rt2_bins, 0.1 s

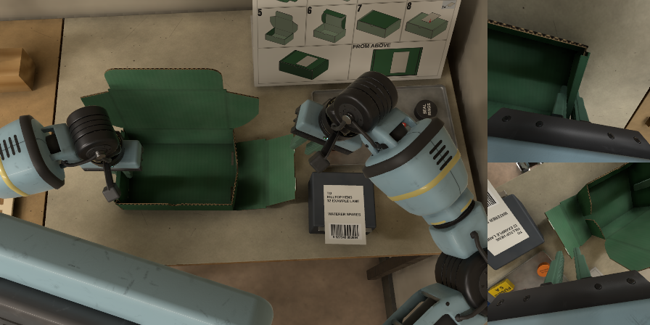R 536 -287 145, 6 34 -94, 28 90 34, 20. L 536 71 33, 1 0 -100, 5 100 0, 9. Base. Camera 213 -177 978, 33 0 -94, -4 -100 -1

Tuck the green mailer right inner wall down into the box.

0 129 122 118 130 125 142 209 128 128 128 128 128 128 241 128 128 128
